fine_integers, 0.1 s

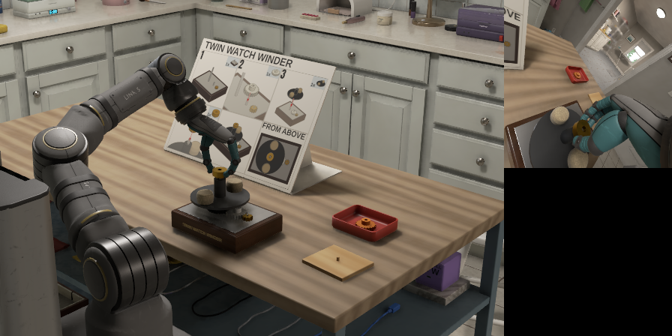R 470 211 128, 0 0 -100, 37 -93 0, 24, tips 13 21 104, 20 58 105, 5 57 105. Base. Camera -614 -857 732, 69 62 -37, 67 -74 0
47030,21101,12816,-30841,-5852,-42,2392,1288,2086,10432,2014,5751,10534,469,5724,10520,0,0,0

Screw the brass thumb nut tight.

47058,21131,12866,-29506,-10735,-32,2594,1288,1986,10432,2014,5951,10534,469,5924,10520,19,3,-4
